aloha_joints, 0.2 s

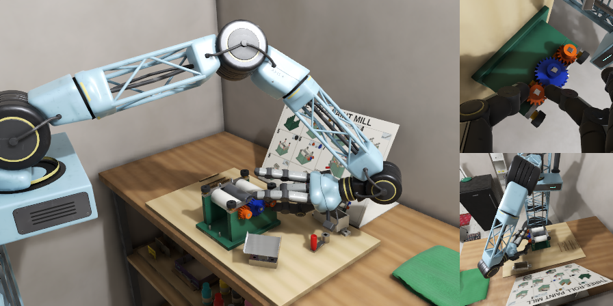R joints 3 75 -28 72 42 114 149, 625 -78 109, -68 66 -32, -56 -18 81, 19, tips 0 -21 175, 30 95 177, 0 21 178, -30 108 170. Torso joints 577. Base. Camera 84 -971 720, 39 83 -41, 89 -45 -6
[0.058, 1.304, -0.483, 1.259, 0.728, 1.996, 2.601, 0.12, 0.000, -0.021, 0.175, 0.030, 0.095, 0.177, 0.000, 0.021, 0.178, -0.030, 0.108, 0.170, 0.577, 0.000, 0.000, 0.000]

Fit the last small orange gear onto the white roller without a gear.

[0.058, 1.304, -0.483, 1.259, 0.728, 1.996, 2.601, 0.14, 0.000, -0.024, 0.175, 0.030, 0.095, 0.177, 0.000, 0.022, 0.178, -0.030, 0.108, 0.170, 0.577, 0.000, 0.000, 0.000]
